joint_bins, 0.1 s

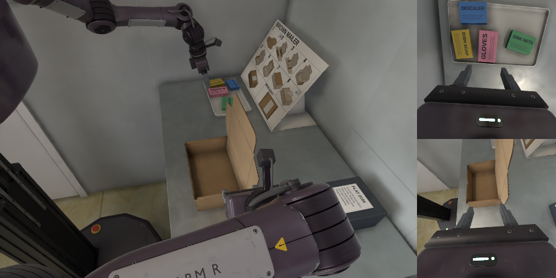R joints 52 44 -53 64 -79 17 11, 531 -190 991, -5 71 -71, 100 1 -6, 60. L joints 34 41 -19 50 -65 -39 59, 568 455 884, 21 -1 -98, 0 -100 0, 67. Torso joints 870. Base. Camera 415 -467 1456, 12 70 -71, 98 -19 -2

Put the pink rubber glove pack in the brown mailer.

129 127 127 125 128 128 127 139 129 127 127 126 129 128 127 155 128 137 128 128
